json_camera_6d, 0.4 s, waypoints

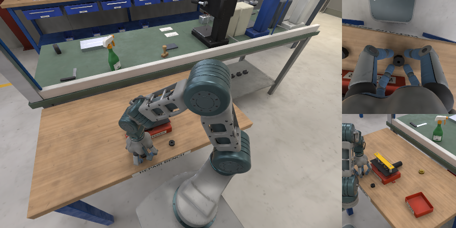R -131 187 716, 0 65 76, -98 -15 13, 43, tips 0 -31 157, 31 0 157, 0 31 157, -31 0 157. Base. Camera 688, 0 -65 -76
{"arm": {"position": [-0.131, 0.187, 0.716], "rotation": [-0.203, 0.748, -0.632, -0.979, -0.154, 0.132], "gripper": 0.043, "thumb": [0.000, -0.031, 0.157], "index": [0.031, 0.000, 0.157], "middle": [0.000, 0.031, 0.157], "ring": [-0.031, 0.000, 0.157]}, "base": [0.000, 0.000, 0.000]}

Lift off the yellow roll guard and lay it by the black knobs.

{"arm": {"position": [-0.131, 0.167, 0.693], "rotation": [-0.203, 0.748, -0.632, -0.979, -0.154, 0.132], "gripper": 0.058, "thumb": [0.000, -0.041, 0.157], "index": [0.041, 0.000, 0.157], "middle": [0.000, 0.041, 0.157], "ring": [-0.041, 0.000, 0.157]}, "base": [0.000, 0.000, 0.000]}
